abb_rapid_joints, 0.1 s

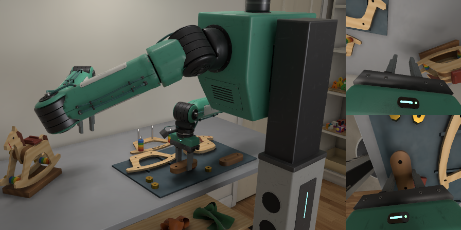R joints 46 8 -97 112 -135 95 12, 279 81 58, 0 0 -100, 100 5 0, 46. L joints 47 53 -53 102 67 -95 40, 561 334 176, 0 -1 -100, 1 100 -1, 34. Torso joints 721. Base. Camera -684 951 673, 73 -61 -31, -64 -77 2
T_ROB_R: MoveAbsJ [46.2,7.6,-96.9,111.7,-135.1,94.8,11.8], vmax, fine, tool0;
T_ROB_R: g_MoveTo 46.0;
T_ROB_L: MoveAbsJ [47.1,52.9,-53.4,102.5,66.5,-94.8,40.1], vmax, fine, tool0;
T_ROB_L: g_MoveTo 34.2;
Set_torso [721.1];
Set_base [0.0,0.0,0.0];

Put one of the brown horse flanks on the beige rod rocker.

T_ROB_R: MoveAbsJ [49.7,10.8,-92.4,109.7,-130.8,93.9,5.6], vmax, fine, tool0;
T_ROB_R: g_MoveTo 36.7;
Set_base [0.1,0.2,0.0];
